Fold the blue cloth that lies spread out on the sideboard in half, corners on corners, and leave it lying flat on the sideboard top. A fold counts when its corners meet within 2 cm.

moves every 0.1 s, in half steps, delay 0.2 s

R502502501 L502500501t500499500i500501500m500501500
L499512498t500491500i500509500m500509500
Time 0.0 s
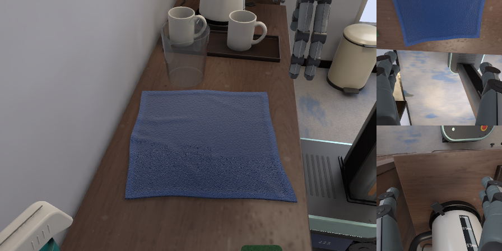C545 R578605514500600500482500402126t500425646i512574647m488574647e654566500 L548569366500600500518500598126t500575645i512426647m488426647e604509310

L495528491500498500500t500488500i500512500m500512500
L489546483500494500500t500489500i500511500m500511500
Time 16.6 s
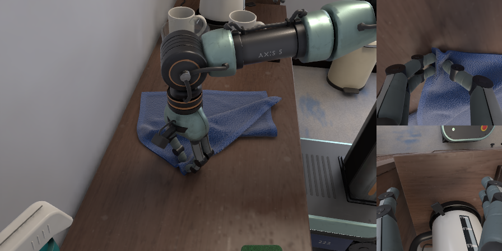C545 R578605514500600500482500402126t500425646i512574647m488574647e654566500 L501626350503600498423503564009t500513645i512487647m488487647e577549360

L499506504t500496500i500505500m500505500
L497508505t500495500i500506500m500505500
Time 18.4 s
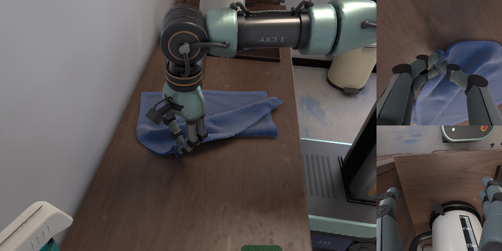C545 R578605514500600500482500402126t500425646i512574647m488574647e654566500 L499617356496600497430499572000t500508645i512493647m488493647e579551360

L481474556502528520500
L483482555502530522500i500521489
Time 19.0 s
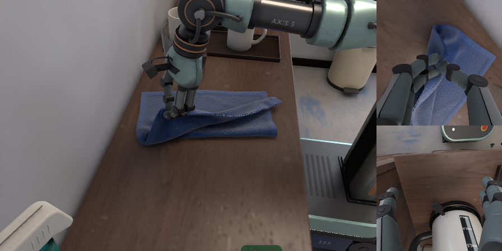C545 R578605514500600500482500402126t500425646i512574647m488574647e654566500 L492610374472596504459484590000t500508645i512493647m488494646e587557365

L466526568501524518500
L466534562500518515500
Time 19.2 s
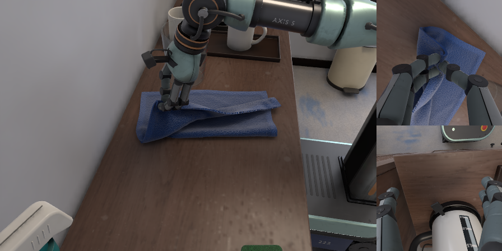C545 R578605514500600500482500402126t500425646i512574647m488574647e654566500 L490610379467594506466482592000t500508645i512493647m488494646e588558367

L471536550500512508500
L475534537501506504500
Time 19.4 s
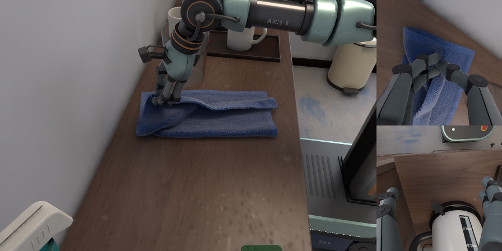C545 R578605514500600500482500402126t500425646i512574647m488574647e654566500 L486613387462592509475480595000t500508645i512493647m488494646e587559372

L481532527
L486526517501500502500
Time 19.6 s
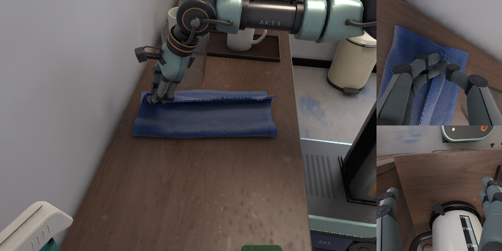C545 R578605514500600500482500402126t500425646i512574647m488574647e654566500 L482617392460591511479479596000t500508645i512493647m488494646e585558376

L491516511
L497508505
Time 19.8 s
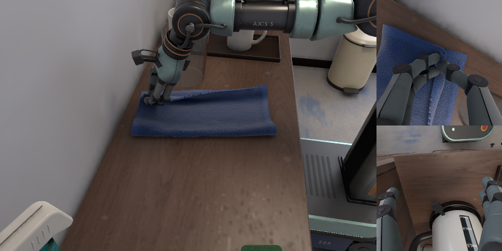C545 R578605514500600500482500402126t500425646i512574647m488574647e654566500 L480620394460591511479479595000t500508645i512493647m488494646e583557379

hold
hold
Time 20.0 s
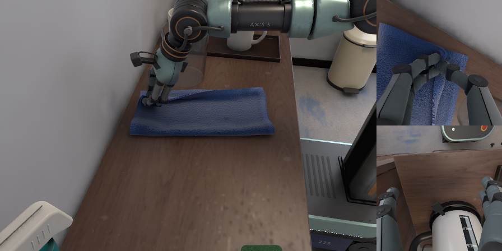C545 R578605514500600500482500402126t500425646i512574647m488574647e654566500 L479622395460591511479479595000t500508645i512493647m488494646e581557380

hold
hold
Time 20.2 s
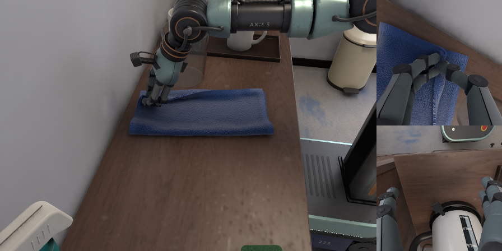C545 R578605514500600500482500402126t500425646i512574647m488574647e654566500 L479622395460591511479479595000t500508645i512493647m488494646e581557381

hold
hold
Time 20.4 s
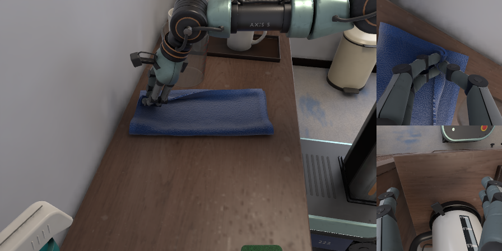C545 R578605514500600500482500402126t500425646i512574647m488574647e654566500 L479622395460591511479479595000t500508645i512493647m488494646e581557381

hold
hold
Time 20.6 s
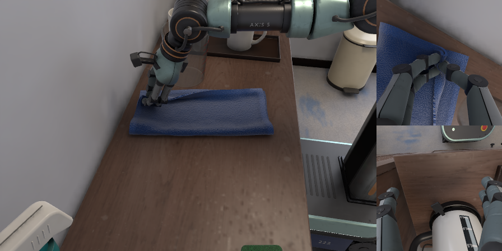C545 R578605514500600500482500402126t500425646i512574647m488574647e654566500 L479622395460591511479479595000t500508645i512493647m488494646e581557381

hold
L502500501t500479488i500518491m500516492
L501500504t500491495i500506496m500505497
L502500508t500505499i500494499m500494500
L502498508t500509500i500491499m500490500
L502498508t500510500i500490500m500490500
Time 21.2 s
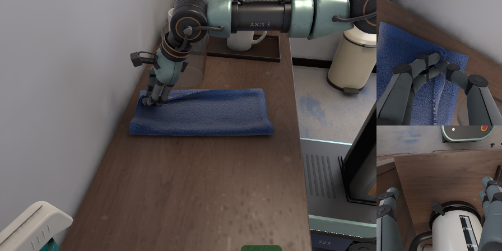C545 R578605514500600500482500402126t500425646i512574647m488574647e654566500 L479622395460591511479479595000t500508645i512493647m488494646e581557381

L500498508t500508501
L500492513504500501500t500503501i500497501m500497501
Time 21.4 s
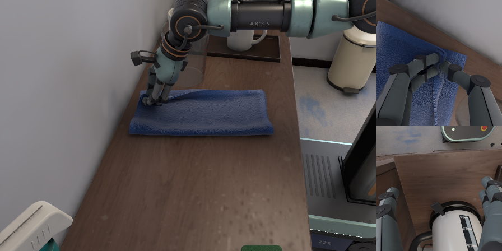C545 R578605514500600500482500402126t500425646i512574647m488574647e654566500 L479622396460591511479479595005t500511645i512489646m488490646e581557381

L499486519508500500500t500500501
L500476521511500501500t500499500i500501500m500501500
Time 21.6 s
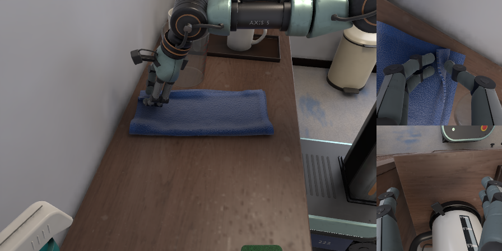C545 R578605514500600500482500402126t500425646i512574647m488574647e654566500 L479621397460591511479479595017t500517645i512484646m488484646e581557382

L497468520511500501500
L500464513508500500500
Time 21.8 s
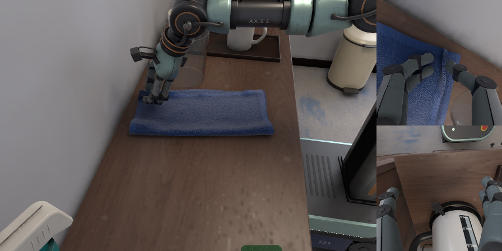C545 R578605514500600500482500402126t500425646i512574647m488574647e654566500 L479620399460591514479476595019t500518646i512483647m488483647e581557382

L499460504508500500500
L502466485504504501500
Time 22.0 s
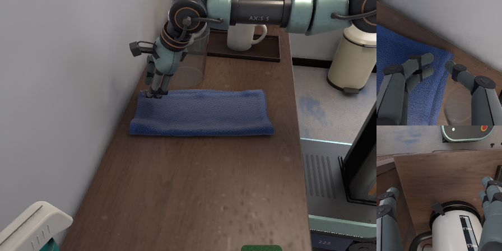C545 R578605514500600500482500402126t500425646i512574647m488574647e654566500 L479617401459590517479473594017t500518646i512483647m488484647e581557382

L502474470499506502500
L501486468493514504500
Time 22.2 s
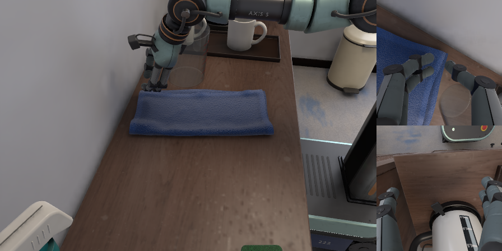C545 R578605514500600500482500402126t500425646i512574647m488574647e654566500 L479612402460589520479470593017t500517645i512484647m488484646e581557381

L502496472489522505500
L501502477487530506500
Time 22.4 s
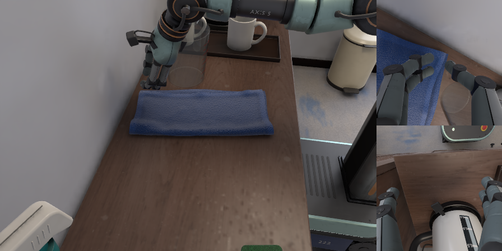C545 R578605514500600500482500402126t500425646i512574647m488574647e654566500 L478609398459589520482470594017t500517645i512484647m488484646e582557377

L502504479485532506500
L501504477483534507500
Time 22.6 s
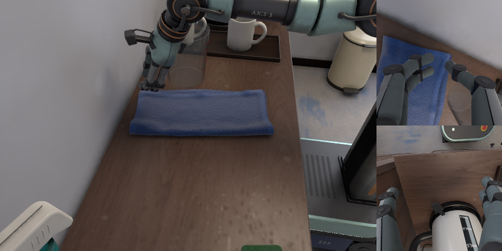C545 R578605514500600500482500402126t500425646i512574647m488574647e654566500 L479609396459589520489473596017t500517645i512484647m488484646e582557376

L501506477483534507500
L501504475484534509500
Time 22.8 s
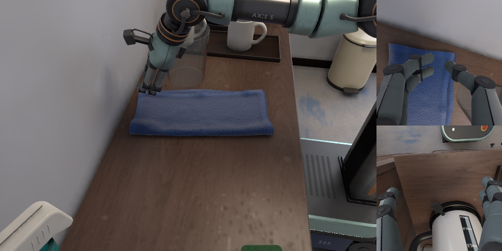C545 R578605514500600500482500402126t500425646i512574647m488574647e654566500 L478609393460589520501478598017t500517645i512484647m488484646e581556374

L501504477484532509500
L502504479484534509500
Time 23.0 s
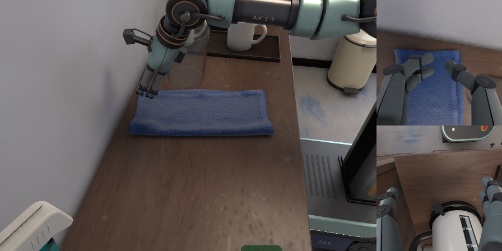C545 R578605514500600500482500402126t500425646i512574647m488574647e654566500 L478609391460589520514484598017t500517645i512484647m488484646e581556373

L501506477483534507500
L501504477483532507500
